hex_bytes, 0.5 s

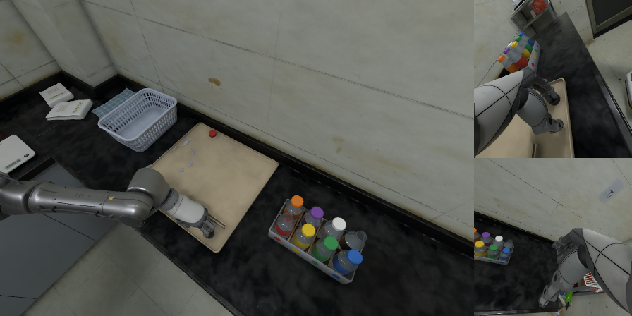R 276 264 -76, 0 100 0, 81 0 58, 104, tips 9 -10 133, 25 112 135, 7 113 135, -11 113 131. L -152 684 232, 0 100 0, -97 0 26, 50, tips 13 -18 134, 26 -84 136, 7 -84 136, -11 -43 71. Base. Camera 1470, -2 80 60, 100 3 0

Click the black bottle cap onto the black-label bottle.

8008008008008008000008008008008008008008008008008008008007FE66D777800800800855800800800800800800800800800800800800800800800
